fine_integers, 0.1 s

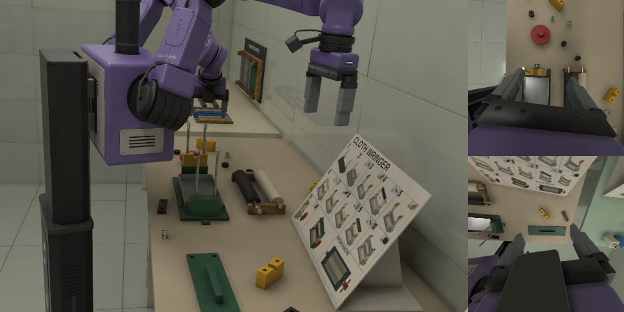R 325 -488 388, 0 0 -100, 0 -100 0, 94. L 317 77 247, 19 46 -87, 92 -39 0, 89. Base. Camera -276 -1257 605, 44 84 -32, 90 -44 8
32484,-48785,38834,31412,11,14,9400,31691,7686,24724,-23243,-15330,-6213,8864,0,0,0

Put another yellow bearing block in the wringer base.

32568,-48809,38804,31410,11,6,9400,36691,5478,23310,-25688,-11933,-7001,9164,0,-1,-2
